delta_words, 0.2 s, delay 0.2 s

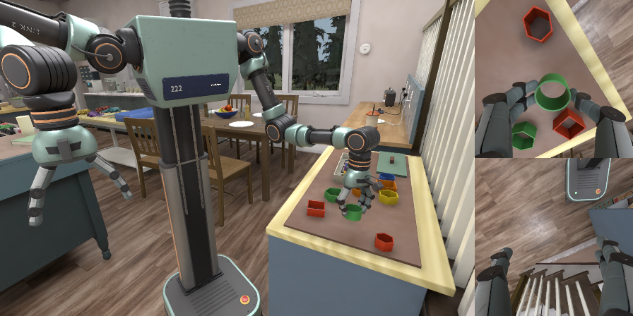R -299 226 384, 0 100 0, 83 0 56, 126, tips 0 -75 146, 12 74 147, -12 74 147. L 348 448 648, 0 100 -1, -95 0 -31, 44, tips 0 30 145, 12 -31 146, -12 -31 146. Base. Camera 534, -2 36 93, 100 5 0

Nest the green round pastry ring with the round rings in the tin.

R right 0m500500500 L right 32 up 8 away 76 tipaway 0 close 15t500489498i500508499m500508499 B500500500
